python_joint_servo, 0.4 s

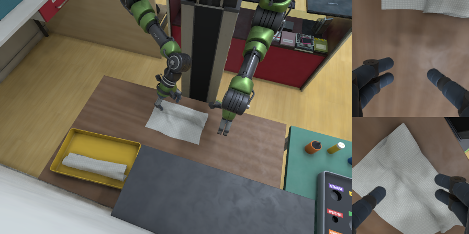R joints -51 -21 99 -39 -79 -84, 274 -84 75, -2 2 -100, -81 59 3, 66, tips 0 -42 145, 12 40 146, -12 41 147. L joints -8 -15 97 3 -110 6, 326 182 84, 20 -1 -98, -98 3 -20, 45, tips 0 32 146, 12 -31 147, -12 -30 147. Torso joints 833. Base. Camera 763 120 902, -45 -16 -88, -29 96 -2
right.servo_j([-0.893, -0.371, 1.723, -0.689, -1.371, -1.467])
right.gripper.move(0.066)
right.move_thumb(0.000, -0.042, 0.145)
right.move_index(0.012, 0.040, 0.146)
right.move_middle(-0.012, 0.041, 0.147)
left.servo_j([-0.138, -0.261, 1.691, 0.061, -1.926, 0.112])
left.gripper.move(0.045)
left.move_thumb(0.000, 0.032, 0.146)
left.move_index(0.012, -0.031, 0.147)
left.move_middle(-0.012, -0.030, 0.147)
torso.move(0.833)
base.move(0.000, 0.000, 0.000)

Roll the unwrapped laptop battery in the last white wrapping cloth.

right.servo_j([-1.035, -0.366, 1.710, -0.712, -1.255, -1.594])
right.gripper.move(0.068)
right.move_thumb(0.000, -0.043, 0.145)
right.move_index(0.012, 0.042, 0.146)
right.move_middle(-0.012, 0.042, 0.147)
left.servo_j([0.039, -0.402, 1.837, -0.021, -1.878, -0.054])
left.move_thumb(0.000, 0.031, 0.146)
